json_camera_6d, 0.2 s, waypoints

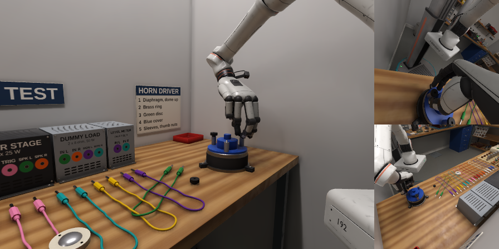R 190 24 715, 1 99 14, 31 13 -94, 32, tips 21 40 176, 34 93 178, 9 93 178, -14 57 94, -30 55 85. Base. Camera 1038, 0 -99 -14
{"arm": {"position": [0.190, 0.024, 0.715], "rotation": [0.951, -0.058, 0.305, 0.310, 0.133, -0.941], "gripper": 0.032, "thumb": [0.021, 0.040, 0.176], "index": [0.034, 0.093, 0.178], "middle": [0.009, 0.093, 0.178], "ring": [-0.014, 0.057, 0.094], "little": [-0.030, 0.055, 0.085]}, "base": [0.000, 0.000, 0.000]}

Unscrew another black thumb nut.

{"arm": {"position": [0.192, 0.023, 0.714], "rotation": [0.966, 0.037, -0.256, -0.259, 0.127, -0.957], "gripper": 0.032, "thumb": [0.021, 0.040, 0.176], "index": [0.034, 0.093, 0.178], "middle": [0.009, 0.092, 0.178], "ring": [-0.014, 0.058, 0.094], "little": [-0.031, 0.056, 0.084]}, "base": [0.000, 0.000, 0.000]}
